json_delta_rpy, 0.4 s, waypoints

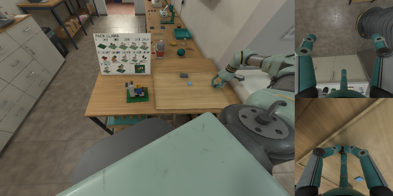R 290 -725 870, 0 0 -100, 1 100 0, 13, tips 0 -17 147, 7 4 147, -15 9 147. L 291 447 1167, 0 0 -100, 0 -100 0, 142, tips 0 82 147, 71 -41 147, -71 -41 147. Base. Head -27 56. Camera 86 -33 1437, 50 -25 -83, -45 -89 0

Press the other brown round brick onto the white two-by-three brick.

{"right": {"position": {"x": 1.2, "y": 3.1, "z": 12.4}, "grip": 0.00, "thumb": {"thumb_x": 0.0, "thumb_y": 8.1, "thumb_z": -3.0}, "index": {"index_x": -8.6, "index_y": -4.5, "index_z": -5.1}, "middle": {"middle_x": 10.1, "middle_y": -5.8, "middle_z": -5.6}}, "left": {"position": {"x": -0.1, "y": -0.1, "z": 0.0}}, "base": {"forward": 0.0, "left": -0.1, "turn_left": 0.0}}
